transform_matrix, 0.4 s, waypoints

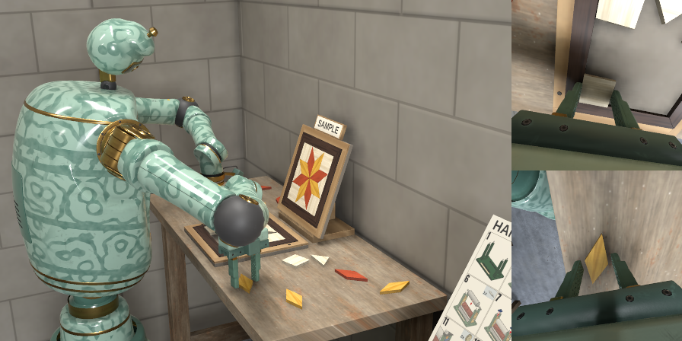R 321 -254 817, -1 0 -100, 98 21 -1, 47. L 359 61 832, 1 0 -100, 0 -100 0, 48. Base. Camera -174 -1552 1512, 36 88 -30, 92 -39 -3
right matrix: -0.213 0.977 -0.005 0.321 0.977 0.212 -0.004 -0.254 -0.003 -0.006 -1.000 0.817; gripper: 0.047
left matrix: 1.000 -0.001 0.007 0.359 -0.001 -1.000 -0.001 0.061 0.007 0.001 -1.000 0.832; gripper: 0.048
base: 0.000 0.000 0.000

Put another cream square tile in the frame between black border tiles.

right matrix: -0.212 0.977 -0.006 0.321 0.977 0.212 -0.004 -0.254 -0.002 -0.007 -1.000 0.817; gripper: 0.007
left matrix: 1.000 -0.001 0.007 0.358 -0.001 -1.000 0.000 0.062 0.007 0.000 -1.000 0.831; gripper: 0.063
